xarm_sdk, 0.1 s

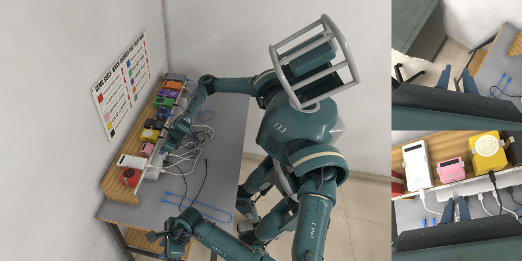R 546 -154 144, 48 -17 -86, -33 -95 1, 11. L 534 322 204, 43 0 -90, 0 -100 0, 28. Base. Camera 446 636 1060, -5 -70 -71, -100 8 -1
right.set_servo_cartesian([546.3, -153.9, 144.1, 179.5, -30.6, -18.8])
right.set_gripper_position(89)
left.set_servo_cartesian([533.7, 321.7, 204.0, 179.9, -25.5, 0.3])
left.set_gripper_position(216)
base.move(0.0, 0.0, 0.0)

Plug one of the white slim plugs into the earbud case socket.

right.set_servo_cartesian([560.0, -158.1, 139.1, 179.6, -30.7, -18.6])
right.set_gripper_position(3)
left.set_servo_cartesian([533.8, 322.0, 203.4, 179.9, -25.4, 0.3])
base.move(-0.1, -0.1, 0.0)
